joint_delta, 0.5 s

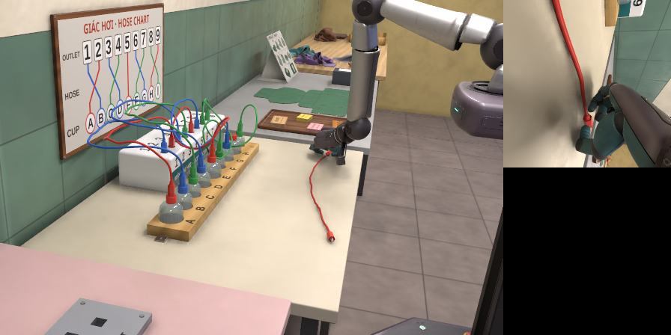R joints 16 79 -9 100 33 -52 -53, 468 -306 1, -13 -72 -68, 98 -19 1, 14, tips 16 26 105, 17 67 107, 6 44 74, -10 40 66, -21 39 59. Torso joints 796. Base. Camera 368 1385 566, 19 -92 -35, -97 -23 6

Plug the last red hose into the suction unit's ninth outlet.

R500505501496500504498493t501505501i500493501m500500499r500500500l500501499 T499 B500500500
